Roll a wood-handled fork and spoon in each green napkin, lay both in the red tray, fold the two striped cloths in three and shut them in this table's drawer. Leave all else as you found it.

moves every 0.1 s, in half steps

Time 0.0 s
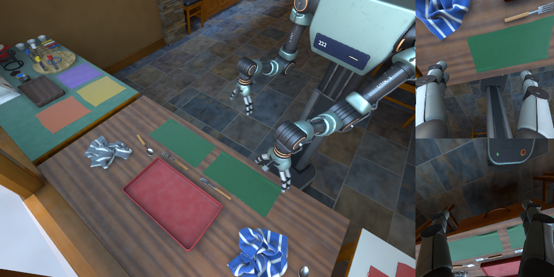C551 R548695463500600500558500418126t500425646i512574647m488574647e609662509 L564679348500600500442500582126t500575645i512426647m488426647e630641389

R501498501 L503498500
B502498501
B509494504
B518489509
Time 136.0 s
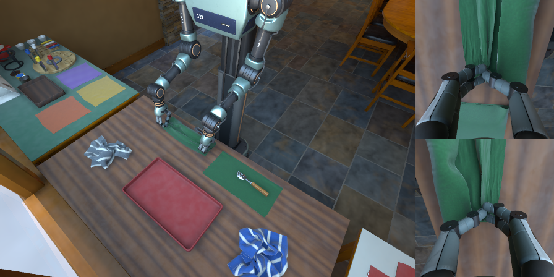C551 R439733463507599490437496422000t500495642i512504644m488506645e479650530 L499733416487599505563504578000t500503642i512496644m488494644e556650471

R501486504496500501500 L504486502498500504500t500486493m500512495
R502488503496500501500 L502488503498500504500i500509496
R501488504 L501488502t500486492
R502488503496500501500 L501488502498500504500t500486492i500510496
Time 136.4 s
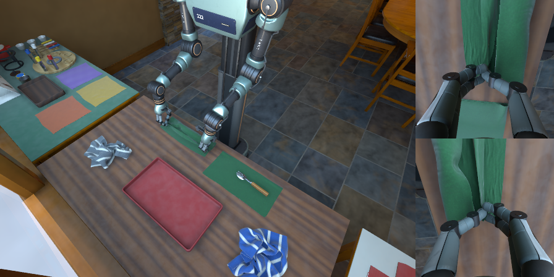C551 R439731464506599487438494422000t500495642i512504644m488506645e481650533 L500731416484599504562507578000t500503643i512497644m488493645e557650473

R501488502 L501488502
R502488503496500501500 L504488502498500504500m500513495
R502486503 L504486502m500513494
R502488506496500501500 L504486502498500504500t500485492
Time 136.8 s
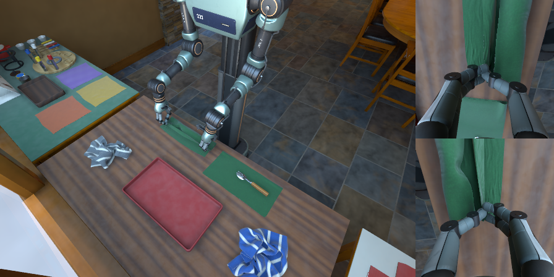C551 R439728464506599484437491422000t500495642i512504644m488506645e482649535 L500728417482598503562509578000t500503643i512499643m488494645e559649474

R501488504 L501488502m500514494
R500492503497498500500 L501492502500500503500i500508496
Lt500485491
L503500500
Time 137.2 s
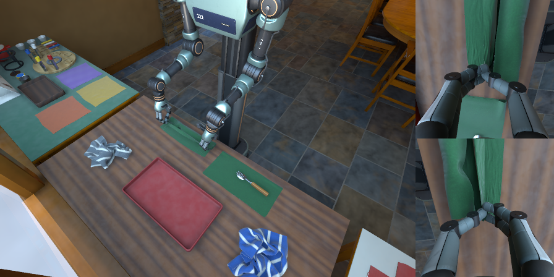C551 R439727464506598482438490422000t500495642i512504644m488506645e483649536 L500727417480598503562510578000t500503643i512499643m488494645e560649475

hold
hold
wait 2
R500500503 L500500500
hold
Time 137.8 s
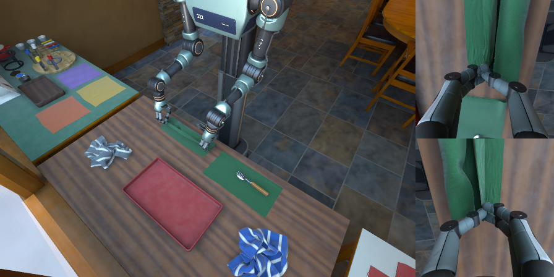C551 R439727464506598482438490422000t500495642i512504644m488506645e482649536 L500727417480598503562510578000t500503643i512499643m488494645e560649475

hold
R500498500
hold
R502496503498500501500 L505496503498500501500
R506494508492500503500 L508492507497502505500
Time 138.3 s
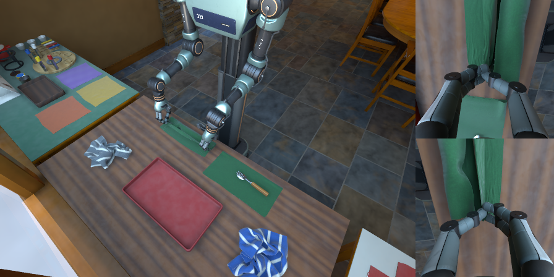C551 R439727464506598482438489422000t500495642i512504644m488506645e483649536 L500727417480598503562511578000t500503643i512499643m488494645e560649475

R509494511491500505500 L510492510495502509500
R508492514488500504500 L509490511493500511500
R509492511488500504500 L510492513493500511500
R507496512488500504500 L509492511493502511500
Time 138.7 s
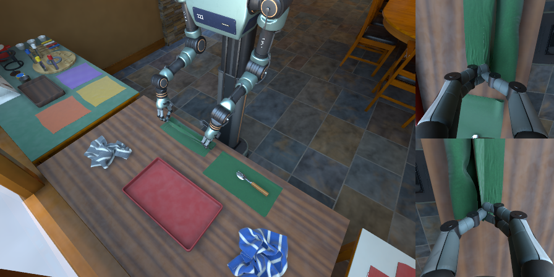C551 R441726466503596474439481423000t500495642i512504644m488506645e486649542 L502725419472596498561519577000t500503643i512499643m488494645e565649480

R507496512489500506500t500514493 L509494508492502509500
R510498513489500506500 L510496510492500509500
R510498513489500506500i500489495 L511498511493500511500
R510498513488498507500m500487494 L511500511490500510500
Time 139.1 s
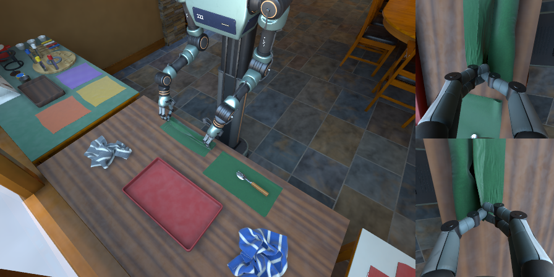C551 R442725468500595467439474425000t500495643i512504644m488507645e490648547 L503725420467594494561526575000t500502643i512500643m488494645e569648484

R511500514488498507500 L510500513490500510500i500508496
R511502514488500507500 L510502515490502510500
R508502514486500508500 L511502514489502511500
R510502513486500508500 L511502514489500511500
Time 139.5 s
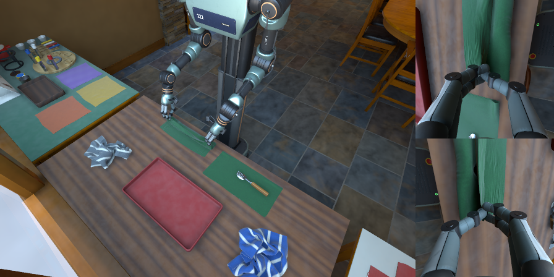C551 R444726470495591459442464427000t500495643i512504644m488506645e494646553 L505725423460591488559536572000t500502643i512500643m488494645e574646489

R511502514489500509500 L510502513490500510500
R511502511489500509500 L510502513489500509500
R510502510489500509500 L509504511489500509500
R509504511491500507500 L509504511491500507500
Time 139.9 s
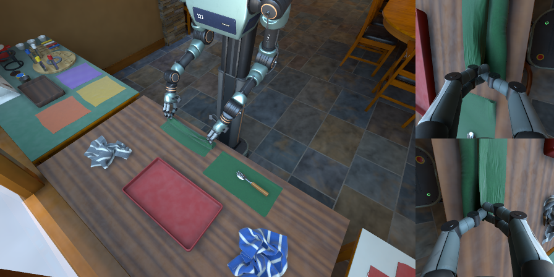C551 R446726473489586451445454431000t500495643i512504644m488506645e498643558 L507726425453586480556546569000t500502643i512500643m488494645e578644494

R509504511491500507500t500514492 L509504511491500507500
R509506511491500507500 L509504511491500507500
R507506509492500506500 L507506509491500507500
R507504509492500506500 L508506507492500506500
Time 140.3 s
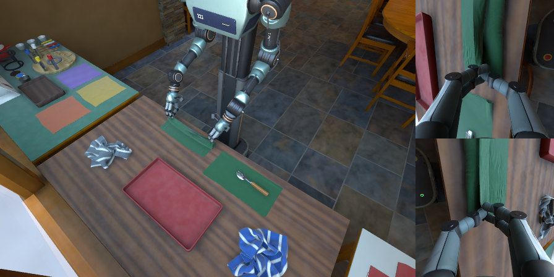C551 R448727475485583446447447434000t500495643i512504644m488506645e500642561 L508727427449582475553553566000t500502643i512500643m488494645e581642497

R506504508491500507500 L506506508492500506500
R507506509491500507500 L507506509491500507500
R505506506494500505500 L506506508
R502502503497500502500 L502502503497500502500
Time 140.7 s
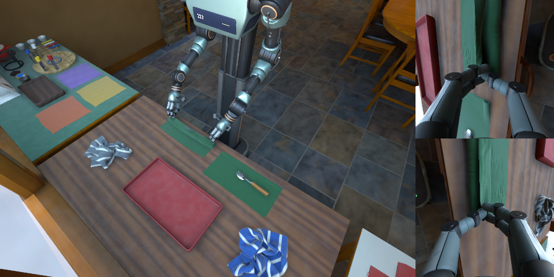C551 R449729476481579441449441437000t500495643i512504644m488506645e501640563 L510728428446579471551559563000t500502643i512500643m488494645e583641499

L500500500
hold
hold
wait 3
R499500498
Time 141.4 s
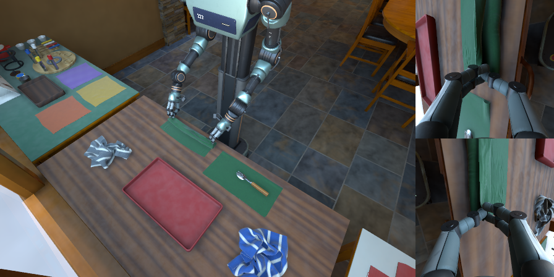C551 R449729476481579441449441437000t500495643i512504644m488506645e501640563 L510728428446579470551559563000t500502643i512500643m488494645e583641499

hold
hold
hold
R502500503498500501500 L502502503498500501500
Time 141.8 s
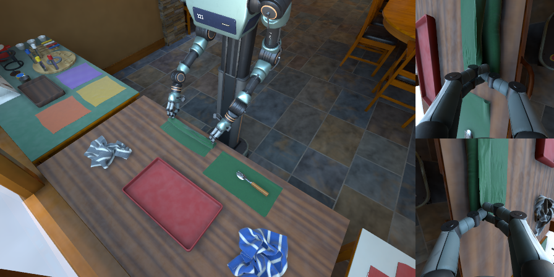C551 R448729476481579441449441437000t500495643i512504644m488506645e501640563 L510728428446579470551559563000t500502643i512500643m488494645e583641499

R502502506497500502500 L505506509497500505500
R503504508495500504500 L506506511497500505500
R504504505495498504500 L507506509495500504500
R502502503495500504500 L505504506494500505500
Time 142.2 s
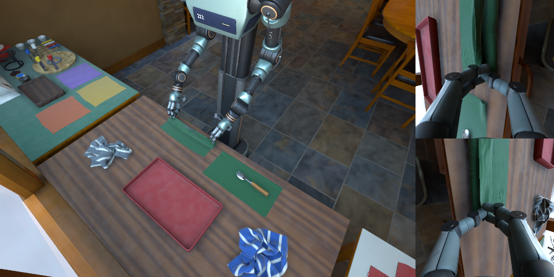C551 R449729477480576439451438439000t500495643i512504644m488506645e501640564 L511730430443576468549562561000t500502643i512500643m488494645e584640500

R501502502495500504500 L504504505t500486492
Rt500509495i500493497m500491496 L501502502497500502500t500491495i500503498m500509496
R500502500t500499500i500502500m500500499 Lt500502500i500495501m500501499
Rt500491502i500509502m500506501 Lt500512502i500488503m500493501
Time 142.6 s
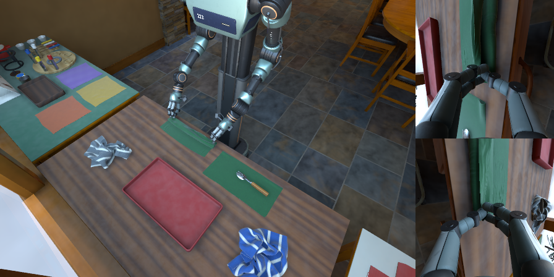C551 R449730477479575438452436440000t500494643i512505645m488507645e502640564 L511730430442574467548564560000t500503643i512498643m488494645e584640500

R500502500t500490503i500510503m500507502 Lt500513503i500488503m500492501
Rt500491503i500508502m500507502 Lt500514503m500491501
Rt500496502i500504501m500503501 Lt500506502m500496501
Rt500496501i500501500 L500500500t500502501
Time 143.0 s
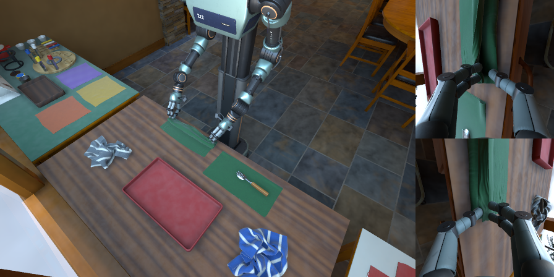C551 R449730477478575438452436440009t500488645i512514647m488513647e501640564 L511730430442574467548564560013t500516646i512487646m488486647e584639500

Rt500493501i500502500m500503500 Lt500502500i500496500m500498500
R500502500t500492501
Rt500492502i500502500 Lt500501500
Rt500497501m500501500
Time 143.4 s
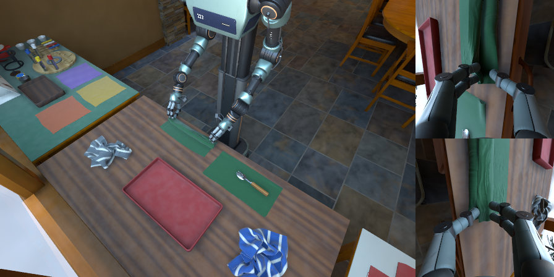C551 R449730477478575438452436440017t500481646i512516647m488516647e501640564 L511730430442574467548564560016t500517646i512484646m488484646e584640500

R500500500i500502500m500501500 Lt500501500m500499500
Ri500501500 L500500500
R501502502i500502500m500501500 L501500502i500499500m500499500
R502502503t500498500 L502500503t500501500m500499500
R505504506t500497500m500502500 L504502505t500501500i500498500m500498500
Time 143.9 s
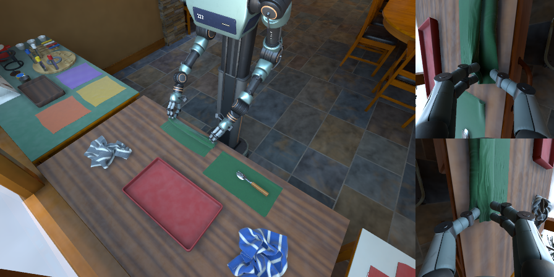C551 R450731477478575438452436440017t500483645i512517647m488517647e501640564 L511730431442574467548564560018t500518646i512483646m488483646e584639500

R506504508m500501500 L504502505t500501500
R507502509t500495501i500501500m500502500 L504502505t500502500
R509502511t500494502 L505500506m500499500
R509504511t500493502i500502500 L506502508t500503500i500498500m500499500
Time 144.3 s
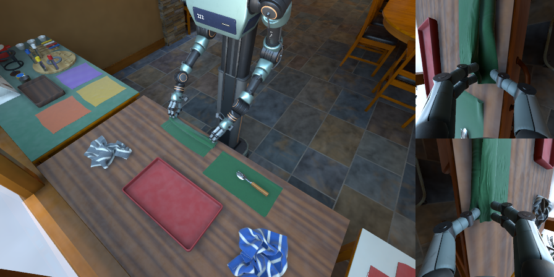C551 R451731479478575437452436440018t500483644i512518647m488519647e502639565 L512731432442574467548564560020t500519645i512482646m488481647e585639501

R510504513t500492502 L507502509
R510504513t500490502m500501500 L506502508t500504500m500498500
R510504513 L506502508t500505501
R510504513t500488502i500502500m500502500 L506502508t500507501i500499500
